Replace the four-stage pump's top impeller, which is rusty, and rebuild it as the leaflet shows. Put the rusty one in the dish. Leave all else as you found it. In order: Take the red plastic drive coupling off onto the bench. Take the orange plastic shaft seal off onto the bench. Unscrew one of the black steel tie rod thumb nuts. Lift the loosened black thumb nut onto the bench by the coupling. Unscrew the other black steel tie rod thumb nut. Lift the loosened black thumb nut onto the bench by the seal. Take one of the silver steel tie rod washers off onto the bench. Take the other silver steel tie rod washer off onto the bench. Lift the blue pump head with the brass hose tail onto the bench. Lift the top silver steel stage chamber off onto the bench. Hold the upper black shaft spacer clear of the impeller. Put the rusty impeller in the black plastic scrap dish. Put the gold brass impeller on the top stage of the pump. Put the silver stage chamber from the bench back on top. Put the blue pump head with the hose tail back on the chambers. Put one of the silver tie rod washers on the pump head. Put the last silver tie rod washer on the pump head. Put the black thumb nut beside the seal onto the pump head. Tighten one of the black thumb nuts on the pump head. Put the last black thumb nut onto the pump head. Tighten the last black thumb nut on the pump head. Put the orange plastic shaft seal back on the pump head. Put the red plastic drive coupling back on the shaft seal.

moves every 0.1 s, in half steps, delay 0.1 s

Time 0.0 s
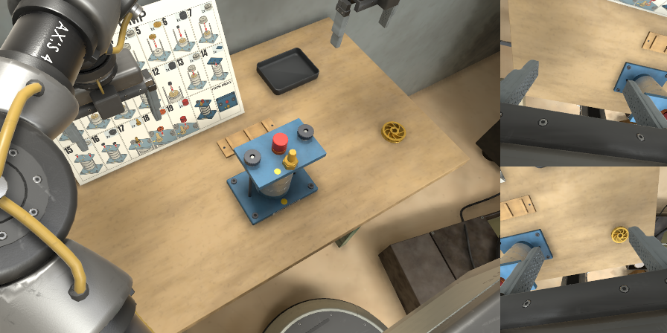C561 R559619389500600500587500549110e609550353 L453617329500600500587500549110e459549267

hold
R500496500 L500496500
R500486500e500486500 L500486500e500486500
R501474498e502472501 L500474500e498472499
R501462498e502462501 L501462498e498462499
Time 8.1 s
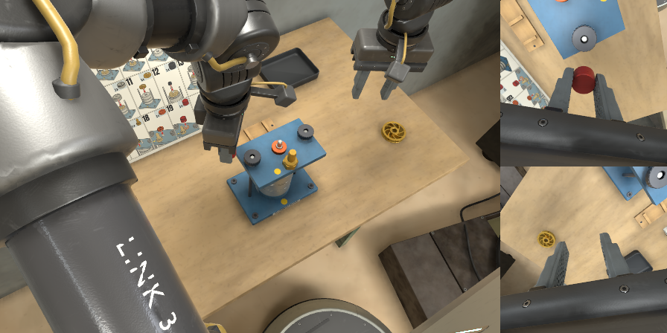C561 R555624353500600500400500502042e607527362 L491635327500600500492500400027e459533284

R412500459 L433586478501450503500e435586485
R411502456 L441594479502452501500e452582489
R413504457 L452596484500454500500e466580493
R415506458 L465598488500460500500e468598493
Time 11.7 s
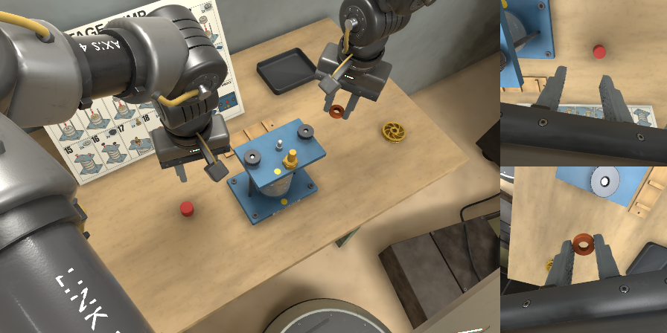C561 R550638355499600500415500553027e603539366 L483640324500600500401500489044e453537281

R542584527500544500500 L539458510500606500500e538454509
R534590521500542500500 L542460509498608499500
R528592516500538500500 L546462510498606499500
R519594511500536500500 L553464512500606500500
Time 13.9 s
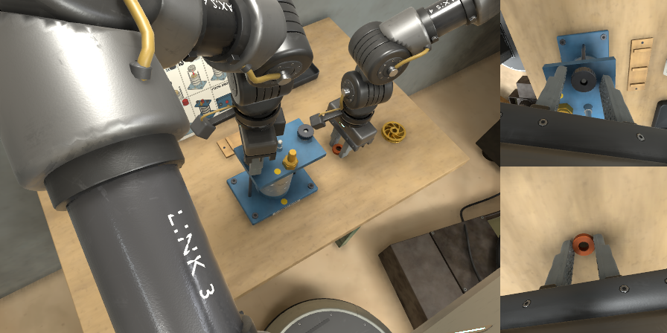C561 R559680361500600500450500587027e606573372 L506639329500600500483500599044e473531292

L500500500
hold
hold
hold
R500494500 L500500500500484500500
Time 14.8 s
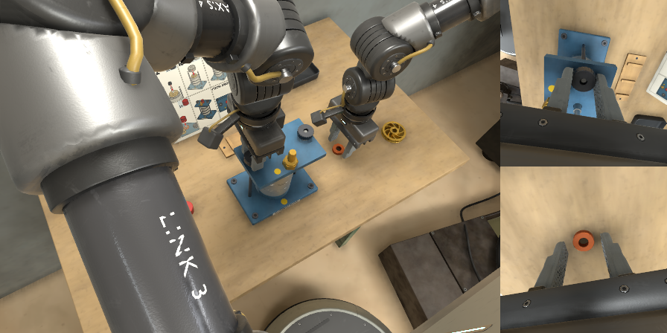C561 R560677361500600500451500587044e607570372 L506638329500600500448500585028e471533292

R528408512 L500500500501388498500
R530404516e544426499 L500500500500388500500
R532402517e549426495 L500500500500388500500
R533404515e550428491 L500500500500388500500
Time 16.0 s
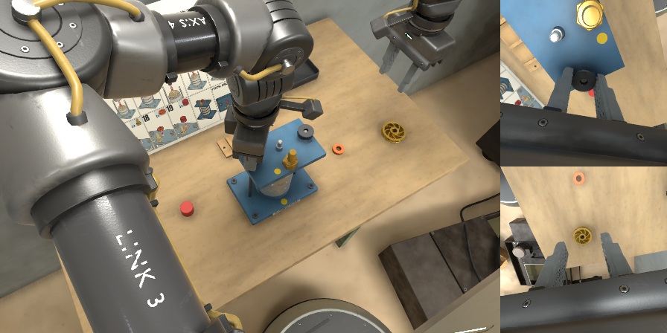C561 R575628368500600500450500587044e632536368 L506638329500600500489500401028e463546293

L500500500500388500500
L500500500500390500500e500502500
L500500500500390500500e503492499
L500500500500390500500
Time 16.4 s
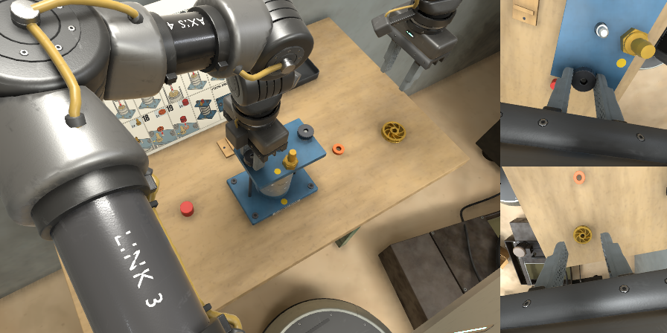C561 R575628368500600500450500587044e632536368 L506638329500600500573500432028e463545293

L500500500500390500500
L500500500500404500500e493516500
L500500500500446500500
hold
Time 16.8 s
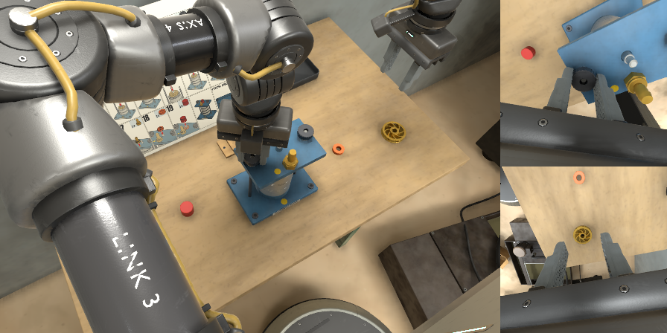C561 R575628368500600500450500587044e632536368 L506638329500600500600500492028e462548293

hold
L500500500500500500515
L500500500500500500509
hold
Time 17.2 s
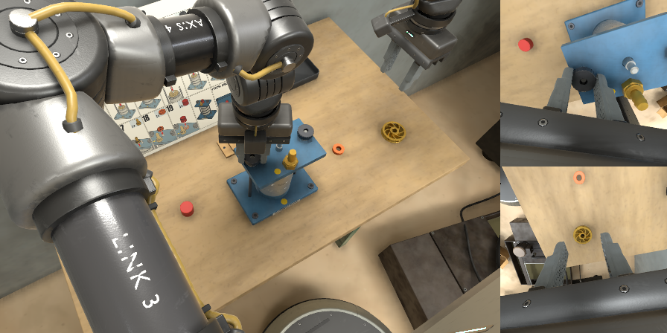C561 R575628368500600500450500587044e632536368 L506638329500600500600500499028e462548293

hold
L501500498500504500500
L501500498500538500500
L500500500500582500500e506482499
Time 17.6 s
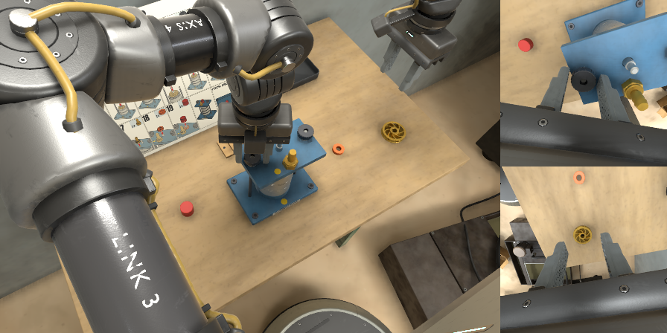C561 R575628368500600500450500587044e632536368 L506638329500600500600500498037e462548293

L500500500500606500500
L498500499500612500500
L498500499500610500500e508478498
L500498500500610500500
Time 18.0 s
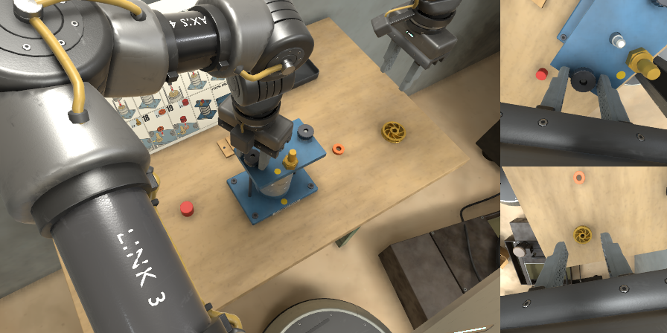C561 R575628368500600500450500587044e632536368 L506639329500600500575500434037e463545293

L501500498500612500500
L500500500500612500500
L500500500500614500500e513476499
L500500500500612500500
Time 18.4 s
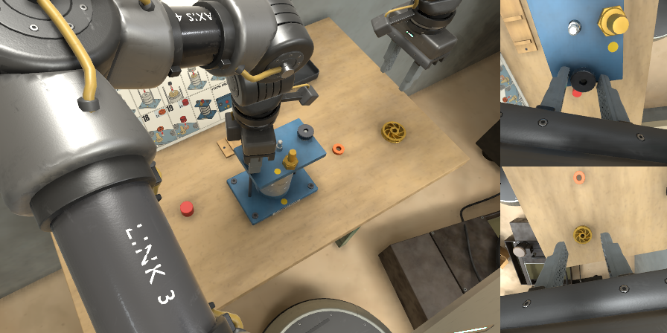C561 R575628368500600500450500587044e632536368 L506638329500600500502500400037e465541293

L500498500500612500500
L500498500500612500500e516476499
L498498499500612500500
L498500499500612500500
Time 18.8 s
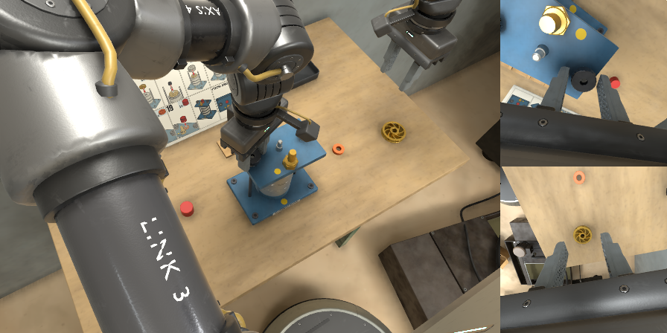C561 R575628368500600500450500587044e632536368 L506638329500600500428500431037e469535292

L500500500500612500500
L500500500500612500500e517478500
L500500500500612500500
L501500498500612500500e503496499
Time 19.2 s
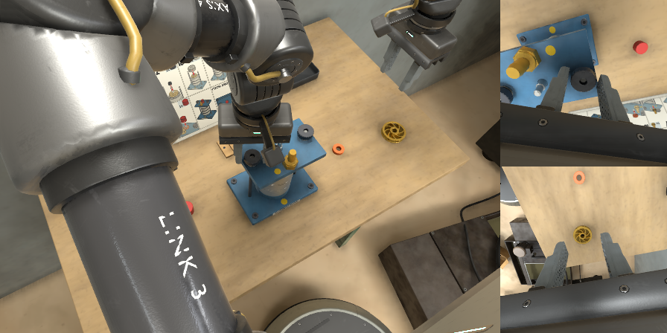C561 R575628368500600500450500587044e632536368 L506638329500600500400500507037e472531292

L501500498500612500500
L498500499500612500500e497500498
L499498502500612500500
L500500500498612499500e498500499
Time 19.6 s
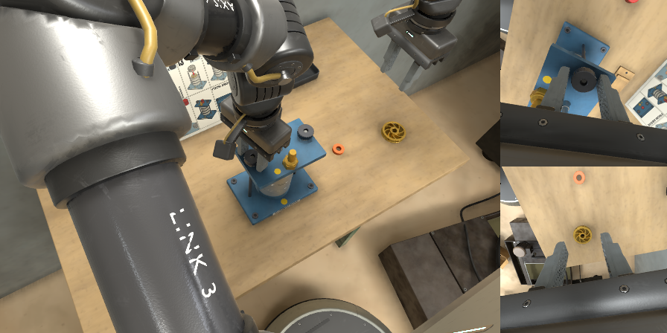C561 R575628368500600500451500587044e632536368 L506639329500600500447500585037e473530292

L500500500500612500500e494506501
L500500500500612500500
R500500500 L500500500500612500500e497504501
L500500500500610500500
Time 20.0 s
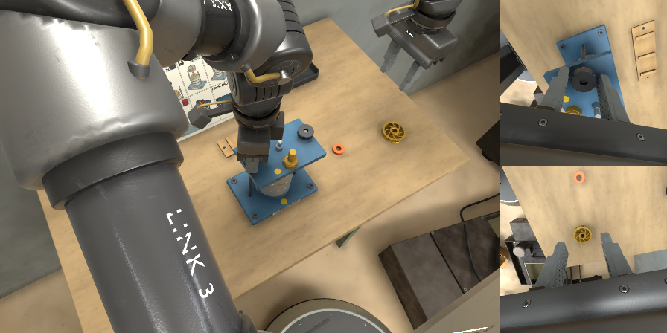C561 R575628368500600500450500587044e632536368 L506638329500600500516500599037e473530292

L500500500500572500500
L500498500500530500500
hold
hold
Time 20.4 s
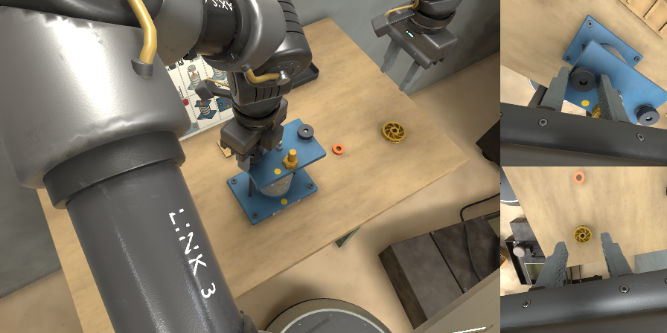C561 R575628368500600500451500587044e632536368 L506638329500600500565500576037e473530292

L500500500500500500481
hold
hold
hold
L500500500500496500500
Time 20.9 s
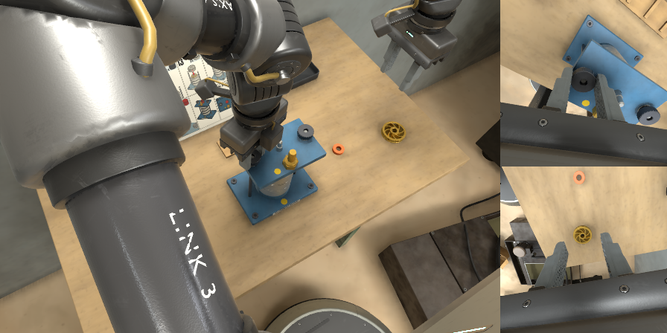C561 R575628368500600500450500587044e632536368 L506638329500600500565500576029e473530292

L500500500500462500500
L500500500500418500500
L500500500500394500500
L500500500500388500500
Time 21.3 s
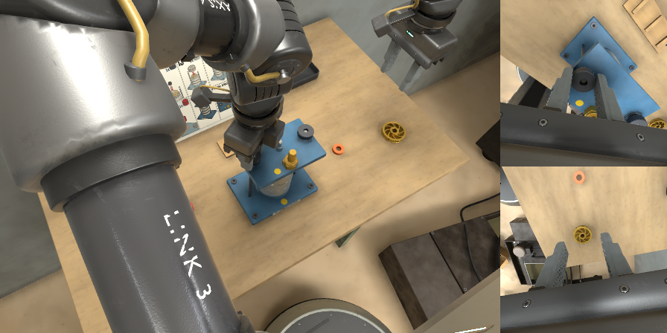C561 R575628368500600500450500587044e632536368 L506638329500600500541500591029e472531292

L500500500500386500500
L500500500500388500500e487518501
L500500500500390500500
L500500500500388500500
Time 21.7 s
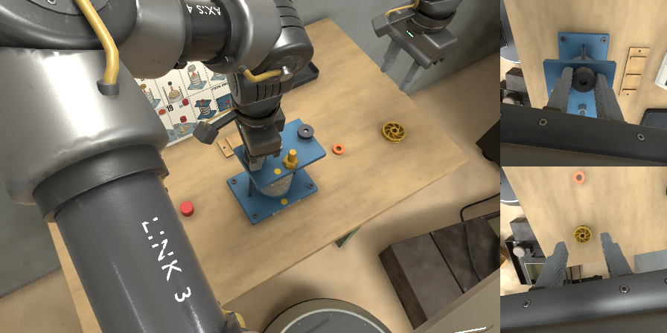C561 R575628368500600500450500587044e632536368 L506638329500600500460500592029e468536292

L500500500500386500500
L500500500500388500500e490518500
L500500500500388500500
L500500500500388500500
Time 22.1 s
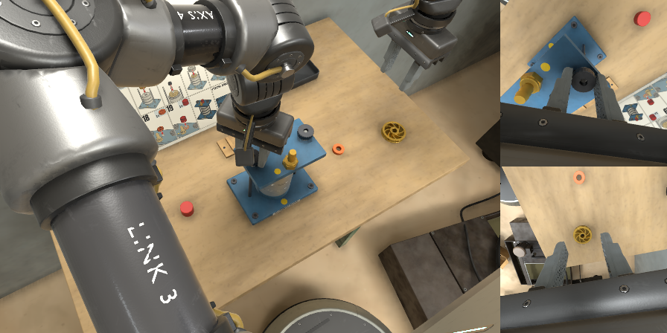C561 R575628368500600500451500587044e632536368 L506638329500600500405500532029e466540292

L499500502500388500500
L499500502500390500500e493516500
L499500502502388501500
L499500502502388501500e498500499
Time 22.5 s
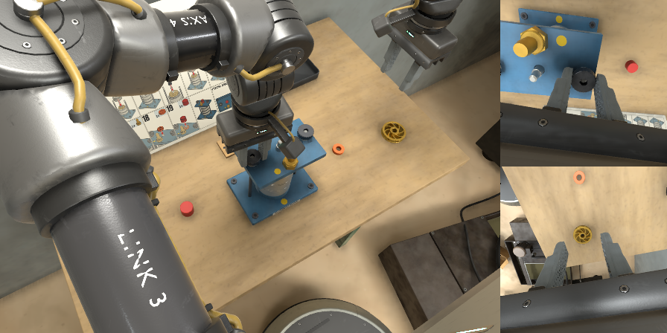C561 R575628368500600500451500587044e632536368 L506638329500600499413500451029e463545293

L499500502500388500500e504492501
L499500502500388500500
L497500501500386500500e500500500
L497500501500386500500e504494501
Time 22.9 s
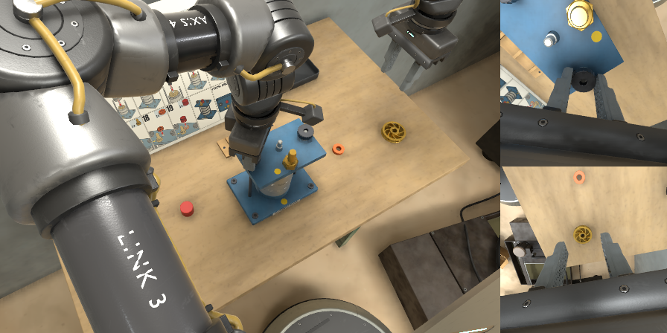C561 R575628368500600500450500587044e632536368 L506638329500600500477500403029e463546293

L498500499500388500500
L498500499500388500500e500500500
L498500499499388502500e506494502
L498500499499386502500
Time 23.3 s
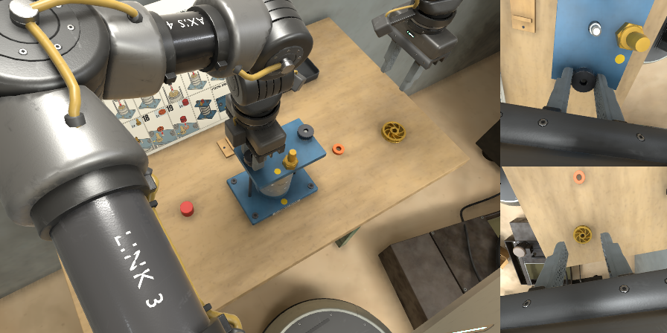C561 R575628368500600500451500587044e632536368 L506638329500600500556500417029e463545292

L498500499500388500500e500500500
L498500499500392500500e503492499
L498500499500426500500
L498500499500468500500
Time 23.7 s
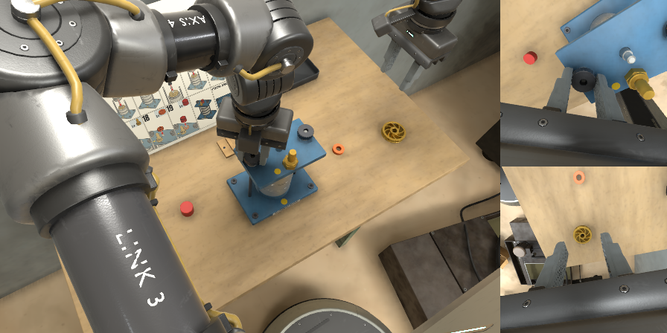C561 R575628368500600500450500587044e632536368 L506638329500600500599500485029e463545293

hold
hold
L498500499500500500514
L498500499500500500508
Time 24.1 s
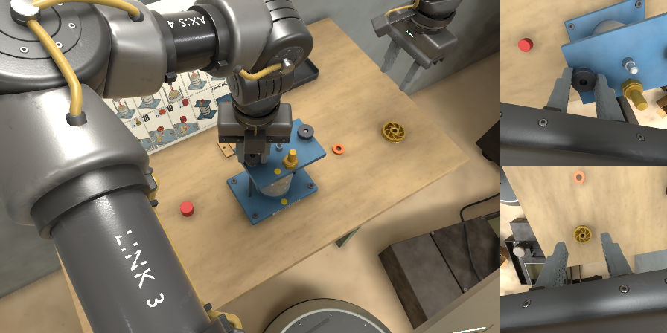C561 R575628368500600500450500587044e632536368 L506638329500600500600500500029e463545292

hold
hold
hold
hold
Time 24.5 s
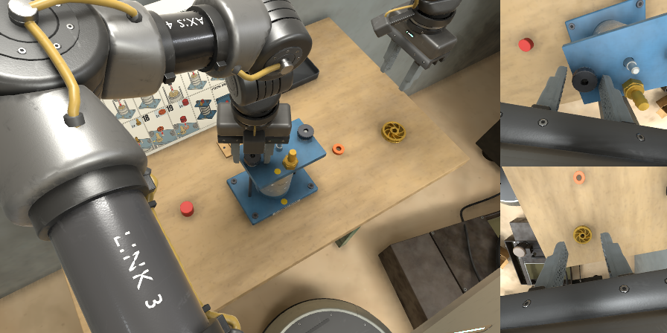C561 R575628368500600500450500587044e632536368 L506638329500600500600500500043e463545292

hold
hold
L501500498500504500500
L501500498500538500500
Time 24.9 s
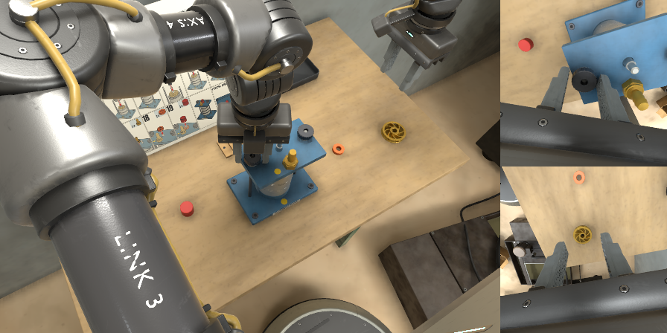C561 R575628368500600500450500587044e632536368 L506638329500600500600500499037e463545292

L500500500500582500500
L500498500500606500500e512478501
L502498501500610500500
L500500500500612500500
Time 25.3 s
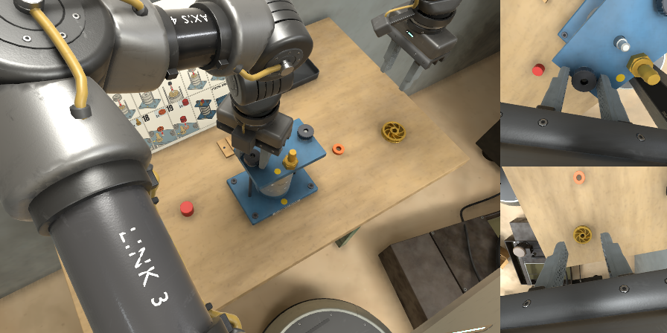C561 R575628368500600500450500587044e632536368 L506638329500600500582500443037e464543292

L500500500500612500500e511476498
L500500500500612500500
L500498500500612500500
L501500498500612500500
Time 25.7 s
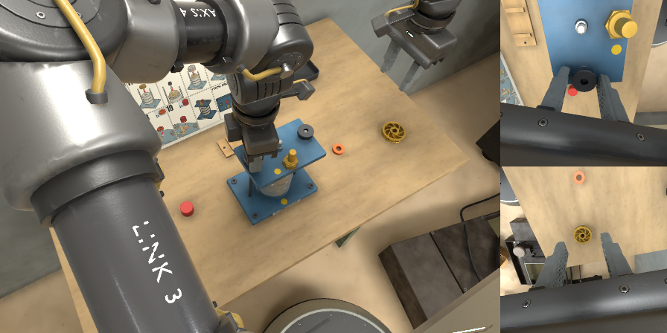C561 R575628368500600500450500587044e632536368 L506638329500600500513500401037e467538292

L500500500500612500500e516474499
L498500499500612500500
L500498500500612500500
L501500498500612500500
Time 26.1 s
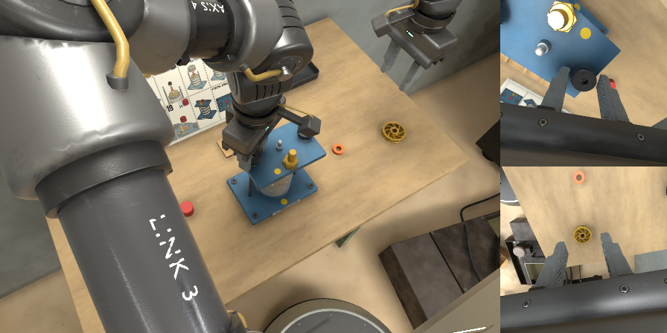C561 R575628368500600500450500587044e632536368 L506638329500600500435500424037e470534292

L500500500500612500500e516478499
L498500499500612500500
L500498500500612500500e503494499
L500498500500612500500
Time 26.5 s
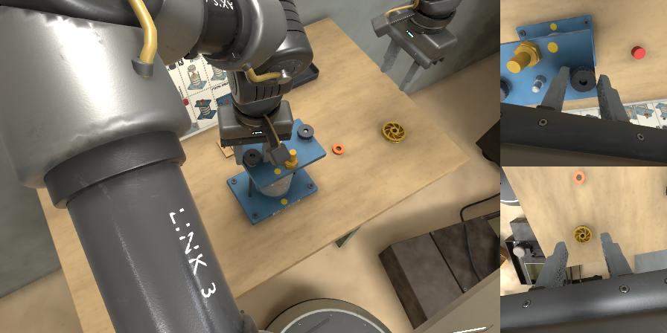C561 R575628368500600500450500587044e632536368 L506638329499600500400499497037e473530292

L500500500500612500500e497500498
L500500500500610500500
L500500500498610499500e498502499
L500500500500612500500e496502499
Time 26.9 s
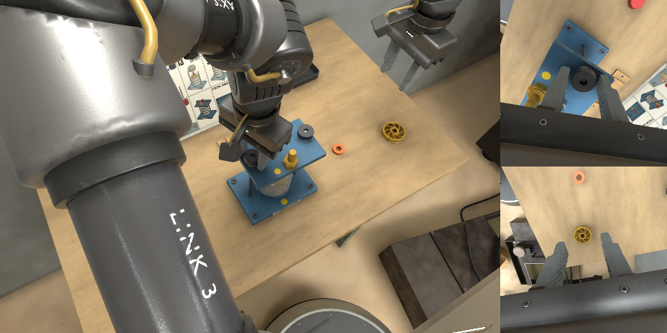C561 R575628368500600500450500587044e632536368 L506638329499600500430500571037e473530292

L500500500500612500500
L500500500500614500500e496502499
L500500500500612500500
L498500499498612499500
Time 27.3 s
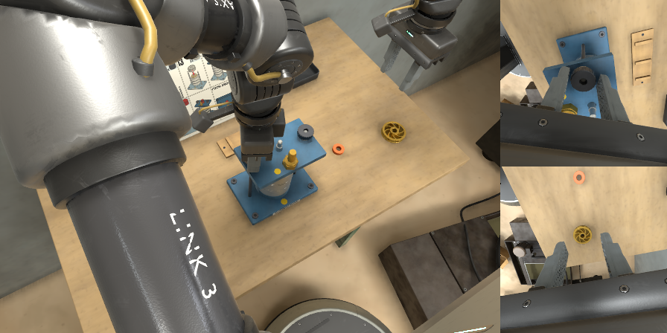C561 R575628368500600500450500587044e632536368 L506638329500600500506500600037e473530292

L500498500500610500500
L501500498500574500500
L501500498500530500500
L500500500500506500500
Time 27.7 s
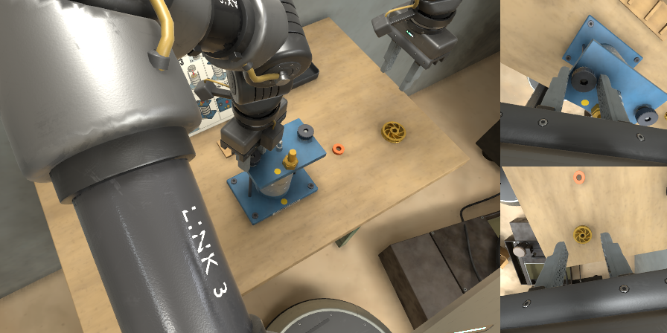C561 R575628368500600500451500587044e632536368 L506638329500600500564500577037e475528292

hold
L500500500500500500481
L500498500
hold
hold
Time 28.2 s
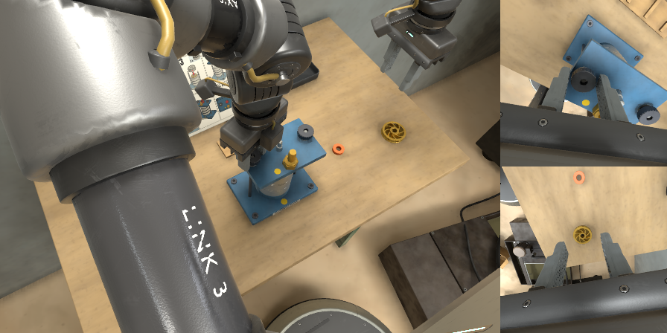C561 R575628368500600500450500587044e632536368 L506638329500600500565500576029e475528292

L500500500500496500500
L500500500500462500500
L500500500500418500500
L500498500500394500500
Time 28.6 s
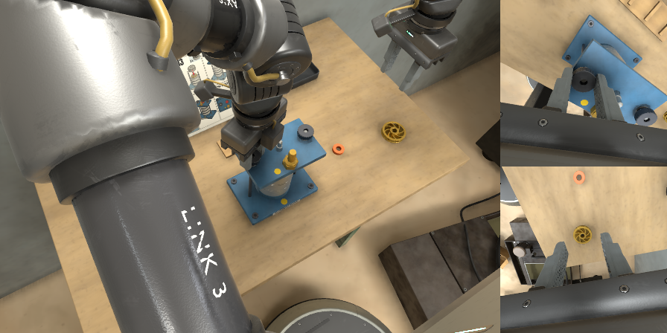C561 R575628368500600500450500587044e632536368 L506638329500600500556500583029e474528292

L500498500500390500500
L500500500500388500500e486516500
L500500500500388500500
L500500500500388500500
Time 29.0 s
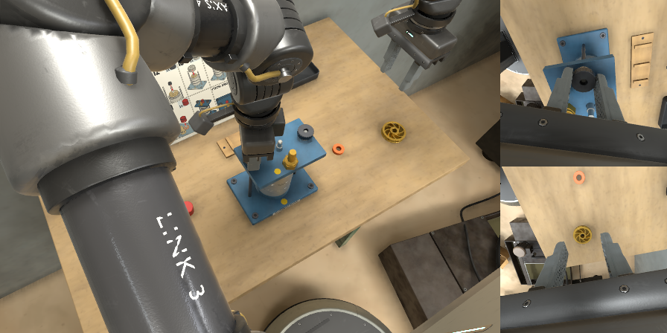C561 R575628368500600500450500587044e632536368 L506638329500600500480500598029e471532292

L500500500500388500500
L500500500500388500500
L500500500500388500500e490514500
L500500500500388500500
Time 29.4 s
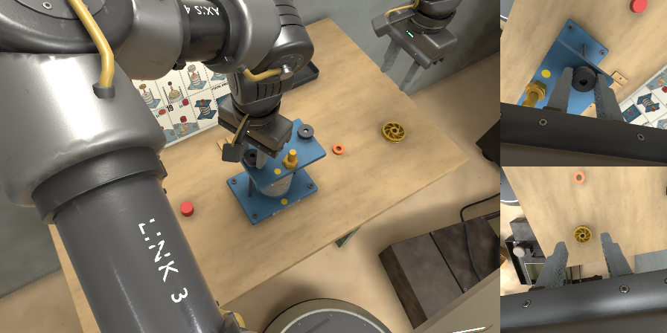C561 R575628368500600500450500587044e632536368 L506638329500600500414500551029e467537292

L500500500500388500500
L500500500500388500500
L500500500500388500500
L500500500500388500500
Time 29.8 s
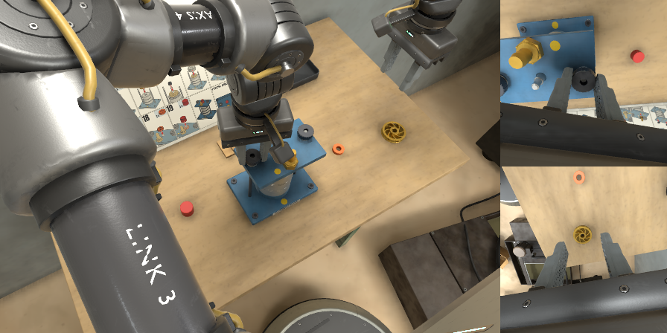C561 R575628368500600500451500587044e632536368 L506638329500600500408500461029e464543292

L500498500500388500500e493514500
L500500500500388500500
L500500500500388500500e500500500
L500500500500388500500e504494501
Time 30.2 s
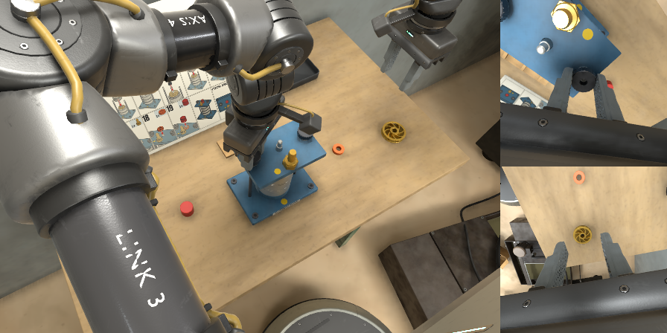C561 R575628368500600500451500587044e632536368 L506638329500600500457500410029e463545292

L500500500500388500500
L500500500499388502500e502500501
L498500499500386500500e504494501
L498500499500388500500
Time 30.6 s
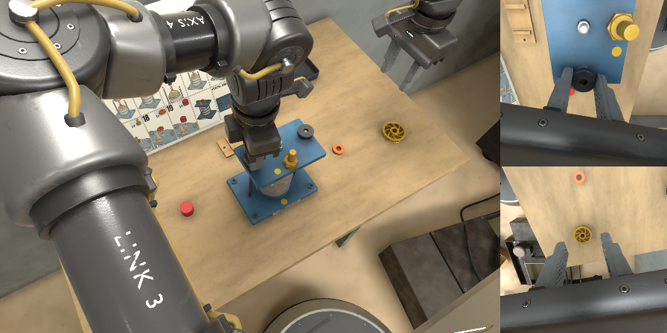C561 R575628368500600500451500587044e632536368 L506638329500600500538500408029e463545292

L498500499500386500500e500500500
L498500499500388500500e504494501
L500500500500392500500
L500500500500424500500
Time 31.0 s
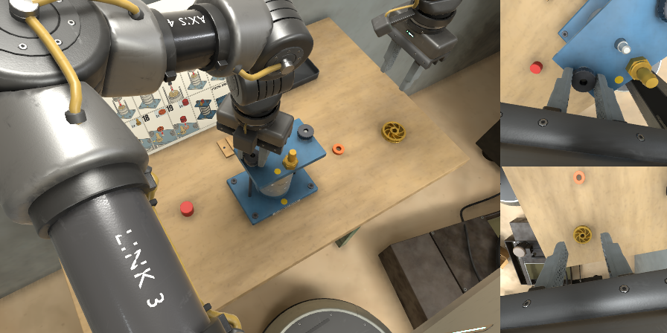C561 R575628368500600500451500587044e632536368 L506638329500600500594500466029e463545292

L500500500500470500500
hold
hold
L500500500500500500515
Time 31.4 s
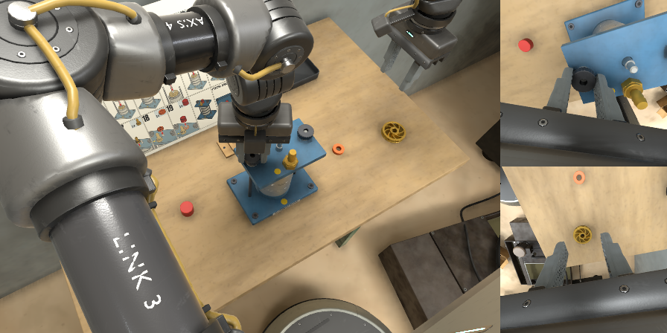C561 R575628368500600500450500587044e632536368 L506638329500600500600500499029e463546292

L500500500500500500508
hold
hold
L498498499500518500500
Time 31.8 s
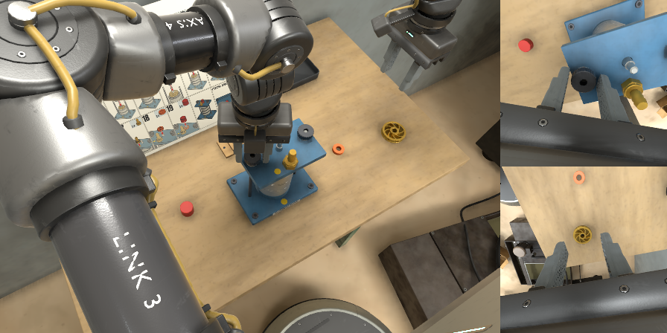C561 R575628368500600500450500587044e632536368 L506638329500600500600500499037e463546292

L499498497500560500500
L501500498500596500500e512478501
L502500501500608500500
L500498500500612500500
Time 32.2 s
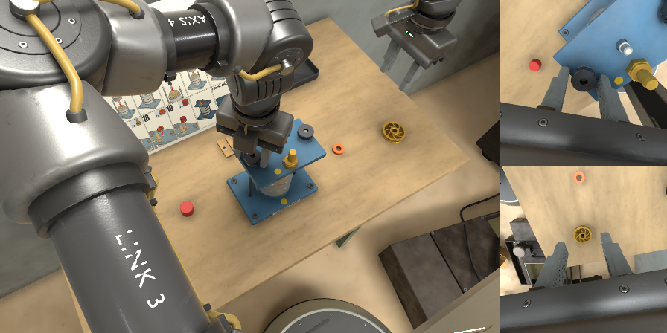C561 R575628368500600500450500587044e632536368 L506638329500600500582500443037e464543292

L500500500500612500500
L498500499500614500500e513476499
L500500500500612500500
L500498500500612500500
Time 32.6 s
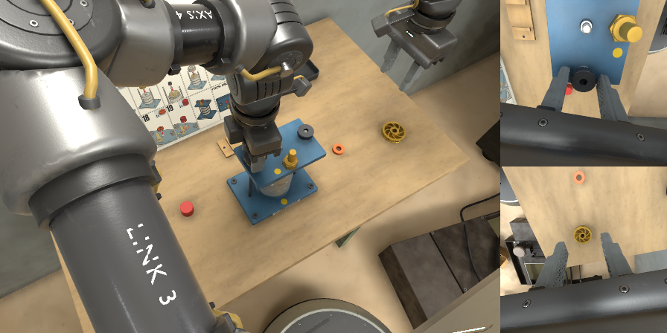C561 R575628368500600500450500587044e632536368 L506638329500600500523500403037e466540292

L500500500500612500500
L500500500500612500500e516474499
L500500500500612500500
L500498500500612500500
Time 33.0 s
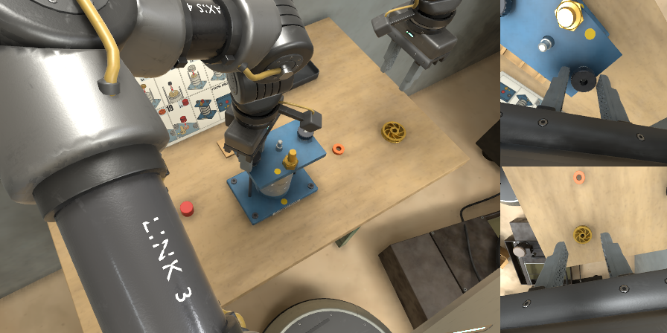C561 R575628368500600500450500587044e632536368 L506638329500600500444500417037e468535292

L501498498500612500500
L500500500501612498500e516478499
L498500499500610500500
L498500499500612500500e503494499
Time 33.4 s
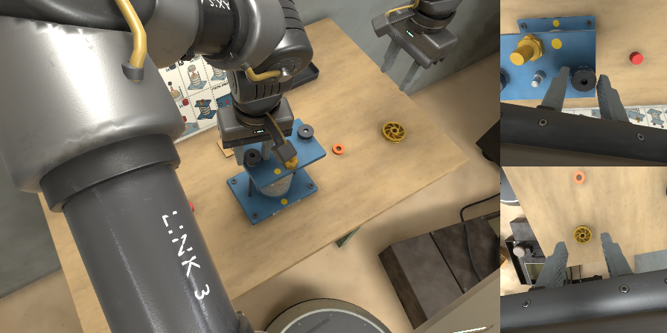C561 R575628368500600500450500587044e632536368 L506638329500600500401500486037e472531292

L500500500500612500500
L500500500500610500500e498502499
L500498500500610500500
L500500500500612500500e498500499
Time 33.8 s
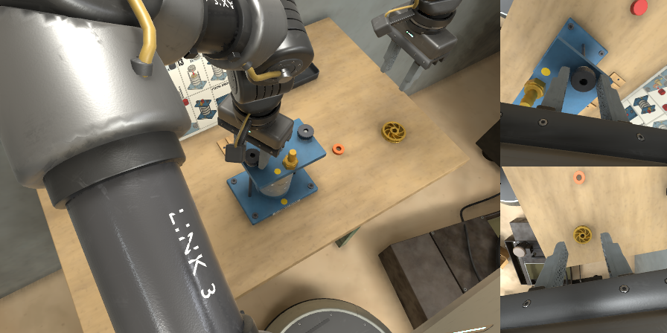C561 R575628368500600500451500587044e632536368 L506638329500600500430500571037e473530292

L500500500500612500500e493506500
L500500500498612499500
L500500500500612500500e501496498
L500500500500612500500e500498500
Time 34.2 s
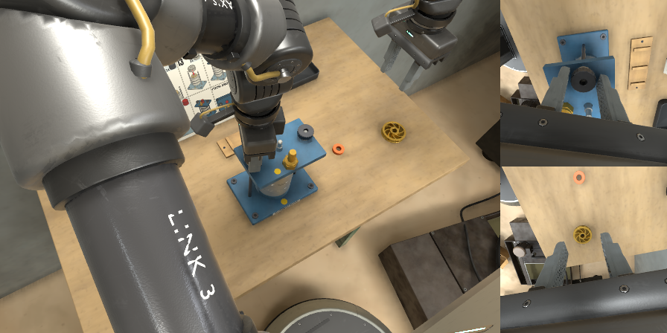C561 R575628368500600500450500587044e632536368 L506638329500600500495500600037e473530292

L501500498500612500500
L500498500500594500500
L500500500500552500500
L500500500
